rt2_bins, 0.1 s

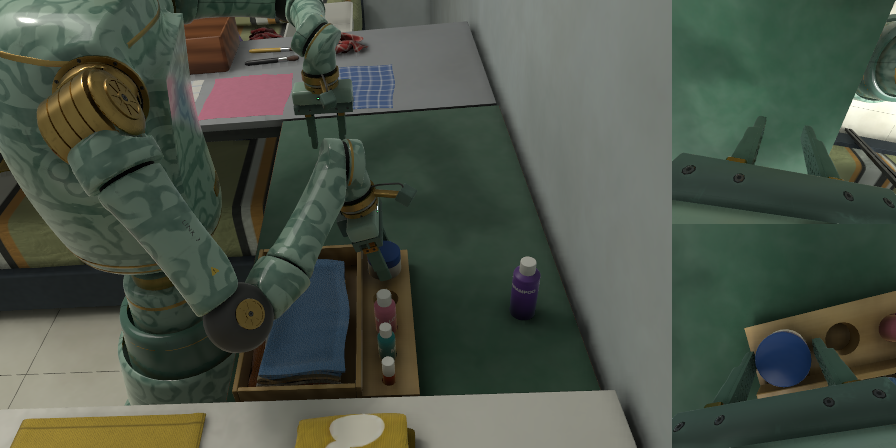R 436 -176 819, 26 -4 -96, -16 -99 -1, 69. L 376 90 908, 0 1 -100, -99 17 0, 45. Base. Camera 343 -954 1537, 2 78 -63, 99 -11 -10

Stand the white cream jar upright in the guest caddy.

0 128 128 128 128 128 128 94 128 128 128 128 128 128 151 128 128 128
